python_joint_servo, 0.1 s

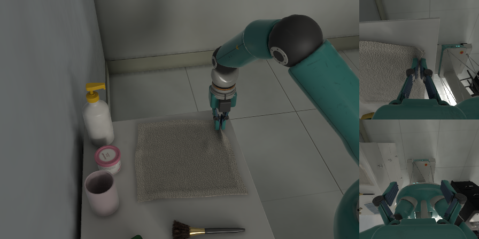R joints -40 32 73 -15 88 42, 439 25 1087, 0 0 -100, 0 -100 0, 96. L joints 28 32 96 -26 44 -16, 460 440 804, 0 0 -100, -9 -100 0, 4. Torso joints 484. Camera -291 675 1584, 71 -11 -70, -16 -99 -1
right.servo_j([-0.699, 0.565, 1.278, -0.265, 1.531, 0.740])
right.gripper.move(0.096)
left.servo_j([0.497, 0.560, 1.682, -0.445, 0.775, -0.287])
left.gripper.move(0.004)
torso.move(0.484)

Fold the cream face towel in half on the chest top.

left.servo_j([0.509, 0.509, 1.630, -0.395, 0.847, -0.363])
left.gripper.move(0.000)
